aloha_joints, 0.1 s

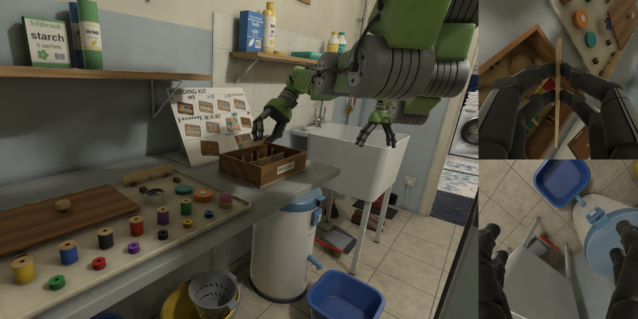R joints 61 -1 43 67 125 141 17, 292 -584 61, 0 1 -100, 68 73 0, 126, tips 18 -74 147, 18 74 147, -18 74 147, -18 -74 147. L joints -43 12 62 19 71 160 16, 474 17 135, 7 69 -72, 56 57 60, 0, tips 18 7 146, 18 -8 146, -18 -7 146, -18 7 147. Torso joints 807. Base. Camera -33 688 331, 63 -71 -31, -74 -67 5
[-0.753, 0.210, 1.085, 0.328, 1.240, 2.795, 0.285, 0.00, 0.018, 0.007, 0.146, 0.018, -0.008, 0.146, -0.018, -0.007, 0.146, -0.018, 0.007, 0.147, 1.071, -0.010, 0.758, 1.163, 2.185, 2.467, 0.295, 1.00, 0.018, -0.074, 0.147, 0.018, 0.074, 0.147, -0.018, 0.074, 0.147, -0.018, -0.074, 0.147, 0.807, 0.000, 0.000, 0.000]

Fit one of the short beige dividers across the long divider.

[-0.710, 0.174, 1.133, 0.368, 1.365, 2.786, 0.388, 0.00, 0.018, -0.006, 0.140, 0.018, 0.011, 0.136, -0.018, 0.011, 0.136, -0.018, -0.013, 0.136, 1.071, -0.007, 0.744, 1.167, 2.197, 2.450, 0.308, 1.00, 0.018, -0.074, 0.147, 0.018, 0.074, 0.147, -0.018, 0.074, 0.147, -0.018, -0.074, 0.147, 0.811, 0.000, 0.000, 0.000]
